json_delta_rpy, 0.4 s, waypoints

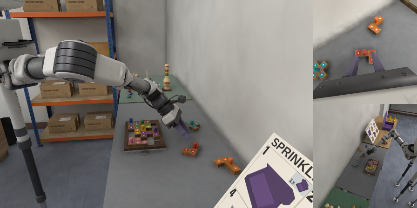R 835 -75 81, 59 -26 -76, -40 -92 1, 38. Base. Camera 593 -802 507, 15 92 -36, 99 -16 -1

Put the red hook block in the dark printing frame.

{"arm": {"position": {"x": 9.5, "y": -2.6, "z": -11.6}, "rotation": {"roll": 0.1, "pitch": 0.0, "yaw": 0.4}}, "base": {"forward": -0.2, "left": 0.1, "turn_left": 0.0}}
